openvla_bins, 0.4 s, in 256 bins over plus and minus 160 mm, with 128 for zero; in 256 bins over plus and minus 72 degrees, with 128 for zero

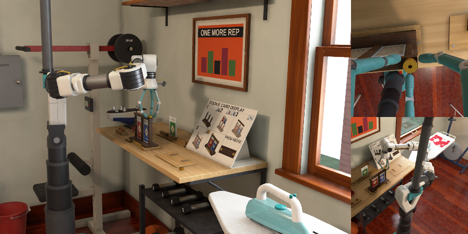R -138 -9 2198, -1 98 19, -13 19 -97, 34, tips 0 -23 199, 21 12 199, -20 12 199. Base. Camera 590, 1 -98 -19

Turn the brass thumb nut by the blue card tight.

129 128 127 128 129 128 36 128 132 128 125 126 128 131 127 128 128 128 128
